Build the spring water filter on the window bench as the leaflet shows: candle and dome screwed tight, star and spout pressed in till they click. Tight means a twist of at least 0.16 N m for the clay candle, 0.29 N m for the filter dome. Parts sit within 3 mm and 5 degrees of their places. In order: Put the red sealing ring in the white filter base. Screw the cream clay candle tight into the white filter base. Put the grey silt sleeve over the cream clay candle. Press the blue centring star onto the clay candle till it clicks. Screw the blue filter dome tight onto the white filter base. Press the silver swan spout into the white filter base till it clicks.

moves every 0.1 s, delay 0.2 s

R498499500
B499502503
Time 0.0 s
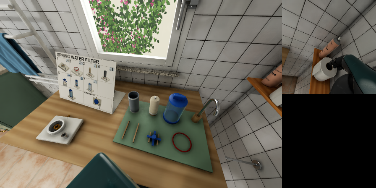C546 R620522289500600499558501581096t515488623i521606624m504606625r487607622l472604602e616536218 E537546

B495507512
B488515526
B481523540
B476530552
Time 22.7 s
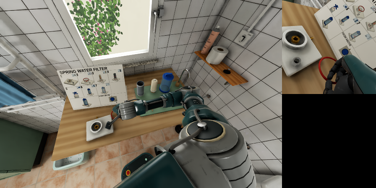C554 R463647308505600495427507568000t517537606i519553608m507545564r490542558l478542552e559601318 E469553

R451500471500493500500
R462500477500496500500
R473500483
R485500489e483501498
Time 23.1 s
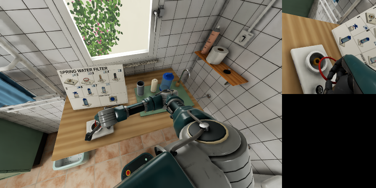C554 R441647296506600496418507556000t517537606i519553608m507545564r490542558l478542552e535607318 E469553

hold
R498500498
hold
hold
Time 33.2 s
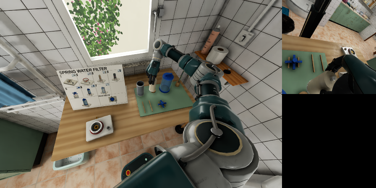C554 R520622367500600500459500409040t515520624i524575625m506575625r490542556l478542551e572572325 E469553

R462495453499476500500e484504507
R461497455499475500500e478499511
R460497456499475501500t503526493i498486497m500487497r500501500e472494514
R458497458499475501500e467488516
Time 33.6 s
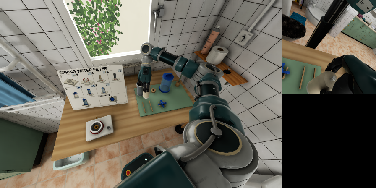C554 R507619348500600500488500401040t515520624i524575625m506575625r490542556l478542551e570573326 E469553

R457498459500475500500e461488516
R456498461500475500500e455489515
R455499462500475500500e449488513
R453499464500475500500e442484511
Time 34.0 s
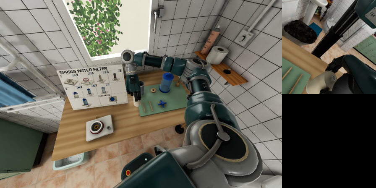C554 R491618331500600500523500403041t516520624i524576625m506575625r490543556l478542551e557569332 E469553

R452500465500475500500e438482507
R451501467500475500500e436480502
R451500469500476501500t501525493i499487497e434480496
R450501472500476500500e430481489
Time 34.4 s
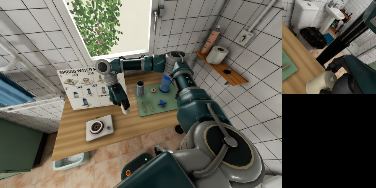C554 R472618317500600500556499417041t516520624i524576625m506575625r490543556l478542551e534563336 E469553

R448501473500476500500e429479483
R446502475500477500500e430484476
R446502477500480501500t501527493m500487496e435493471
R450503480500486501500e445501470
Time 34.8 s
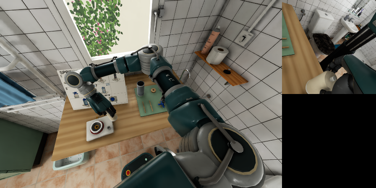C554 R453619305501600499580499441041t515519624i524575625m506575625r490543556l478542551e506555332 E469553

R456504484500491501500
R467504490e470519478
R479504494501498501500e481522485
R491503497
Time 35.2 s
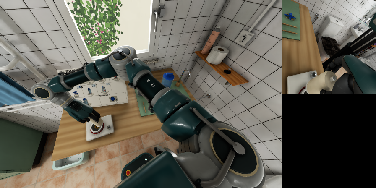C554 R433620298501600499591499459041t515519624i524575625m506575625r490543556l478542551e484554321 E469553

Rt502526493
hold
hold
hold
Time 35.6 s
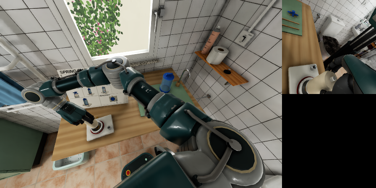C554 R427622296500600499592500461041t515519624i524575625m506575625r490543556l478542551e480560316 E469553

hold
hold
R501500499
hold
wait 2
